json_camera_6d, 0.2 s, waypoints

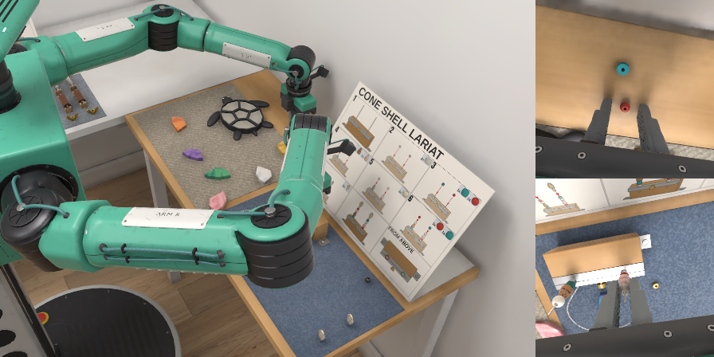R 84 59 1258, 0 72 69, 51 60 -62, 13. L 82 -148 1594, 0 71 70, 51 60 -61, 31. Base. Camera 1025, 1 -72 -70
{"right": {"position": [0.084, 0.059, 1.258], "rotation": [0.860, -0.352, 0.368, 0.509, 0.599, -0.618], "gripper": 0.013}, "left": {"position": [0.082, -0.148, 1.594], "rotation": [0.861, -0.354, 0.366, 0.509, 0.604, -0.613], "gripper": 0.031}, "base": [0.000, 0.000, 0.000]}

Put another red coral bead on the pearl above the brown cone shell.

{"right": {"position": [0.084, 0.059, 1.258], "rotation": [0.860, -0.352, 0.368, 0.509, 0.599, -0.618], "gripper": 0.000}, "left": {"position": [0.082, -0.144, 1.598], "rotation": [0.861, -0.355, 0.365, 0.509, 0.604, -0.613], "gripper": 0.031}, "base": [0.000, 0.000, 0.000]}
